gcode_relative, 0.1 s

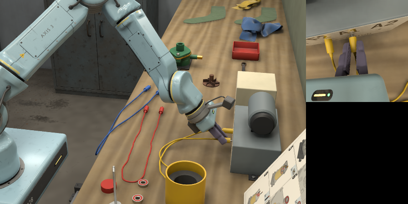R 632 210 912, 67 0 -74, 0 -100 0, 12. Base. Camera 646 -799 1551, -18 87 -47, 98 20 0

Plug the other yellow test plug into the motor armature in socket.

G91 G1 X2.5 Y0.5 Z0.0 A0.0 B0.0 C0.0 S0.3
